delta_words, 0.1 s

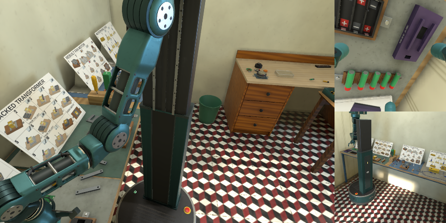R -328 646 185, -11 92 -36, -22 -38 -90, 121, tips 0 -70 152, 60 34 152, -60 34 152. Base. Camera 1573, 3 61 79, 100 -4 0

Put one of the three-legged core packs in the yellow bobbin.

R left 44 up 4 away 51 tipaway 1 tipleft 1 open 1t500500500i501500500m499500500 B500500500
